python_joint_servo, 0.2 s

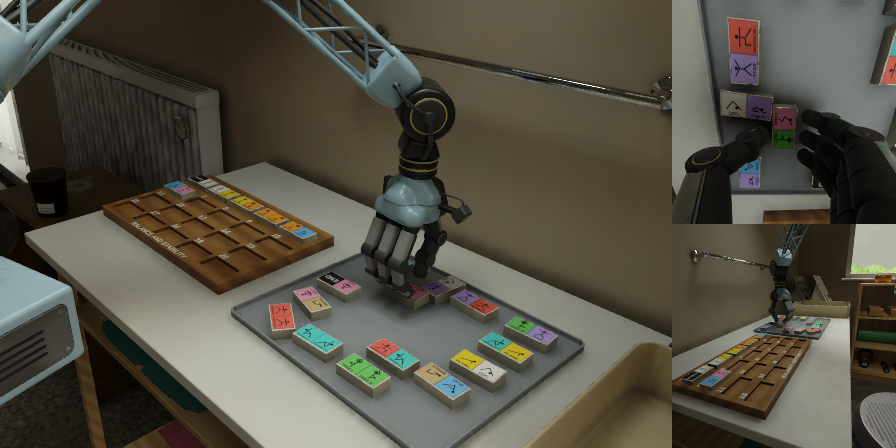R joints -13 59 -45 96 52 51 141, 724 -210 814, -3 1 -100, -96 28 4, 39, tips 0 -33 176, 30 31 178, 0 30 178, -30 31 178. Torso joints 504. Camera -145 -607 1365, 76 47 -44, 53 -85 1
arm.servo_j([-0.224, 1.034, -0.786, 1.673, 0.912, 0.885, 2.468])
arm.gripper.move(0.039)
arm.move_thumb(0.000, -0.033, 0.176)
arm.move_index(0.030, 0.031, 0.178)
arm.move_middle(0.000, 0.030, 0.178)
arm.move_ring(-0.030, 0.031, 0.178)
torso.move(0.504)

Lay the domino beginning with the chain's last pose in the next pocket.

arm.servo_j([-0.219, 1.045, -0.777, 1.670, 0.921, 0.875, 2.464])
arm.move_thumb(0.000, -0.032, 0.176)
arm.move_index(0.030, 0.032, 0.178)
arm.move_middle(0.000, 0.031, 0.178)
